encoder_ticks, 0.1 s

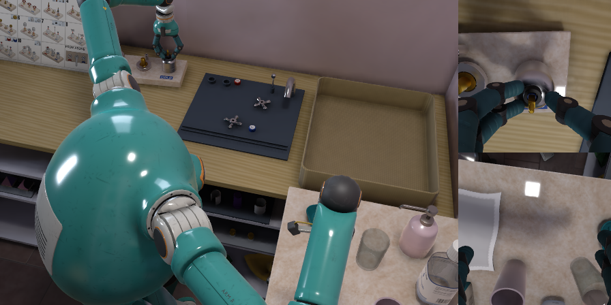R joints 10 94 42 127 -67 111 166, 303 -382 254, 0 1 -100, 50 87 0, 126, tips 0 -75 146, 12 74 147, -12 74 147. L joints 48 115 -60 80 -59 66 -59, 350 663 102, 0 -1 -100, 79 -62 1, 21, tips 0 19 145, 12 -19 146, -12 -18 146. Torso joints 425. Base. Camera -128 -790 1187, 31 61 -73, 90 -44 1
2162,3123,2520,3494,1281,3313,3938,126,0,-75,146,12,74,147,-12,74,147,2597,3352,1368,2956,1381,2797,1373,21,0,19,145,12,-19,146,-12,-18,146,425,0,0,2048

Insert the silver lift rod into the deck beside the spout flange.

2162,3122,2521,3494,1281,3313,3938,126,0,-75,146,12,74,147,-12,74,147,2602,3362,1376,2954,1384,2814,1370,21,0,19,145,12,-19,146,-12,-18,146,425,0,0,2048
